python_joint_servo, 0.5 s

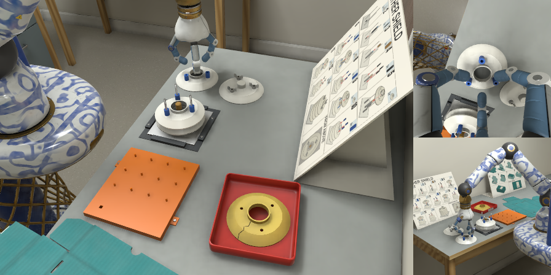R joints -13 40 47 105 -38 51 81, 370 336 46, 1 0 -100, 100 -5 1, 47, tips 0 -32 133, 27 16 133, -27 15 133. Torso joints 526. Base. Camera 729 -473 614, -28 67 -69, 94 34 -6
arm.servo_j([-0.219, 0.703, 0.818, 1.836, -0.666, 0.893, 1.405])
arm.gripper.move(0.047)
arm.move_thumb(0.000, -0.032, 0.133)
arm.move_index(0.027, 0.016, 0.133)
arm.move_middle(-0.027, 0.015, 0.133)
torso.move(0.526)
base.move(0.000, 0.000, 0.000)

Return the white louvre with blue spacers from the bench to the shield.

arm.servo_j([-0.225, 0.712, 0.806, 1.840, -0.676, 0.876, 1.412])
arm.move_index(0.027, 0.016, 0.132)
